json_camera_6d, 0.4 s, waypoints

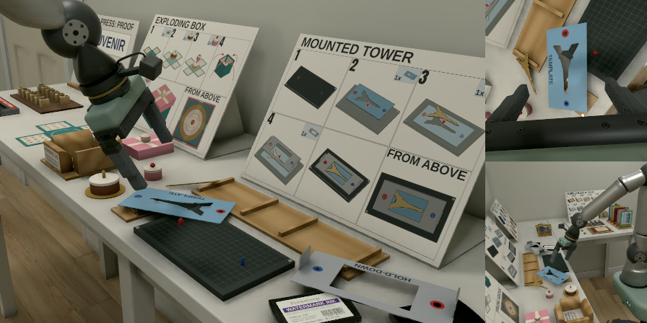R -142 -6 794, 39 76 52, -22 62 -75, 107. Base. Camera 379, 1 -94 -35
{"arm": {"position": [-0.142, -0.006, 0.794], "rotation": [0.896, -0.179, -0.407, -0.219, 0.620, -0.754], "gripper": 0.107}, "base": [0.000, 0.000, 0.000]}

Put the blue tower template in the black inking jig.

{"arm": {"position": [-0.110, 0.041, 0.834], "rotation": [0.959, 0.108, -0.261, -0.282, 0.328, -0.902], "gripper": 0.107}, "base": [0.000, 0.000, 0.000]}
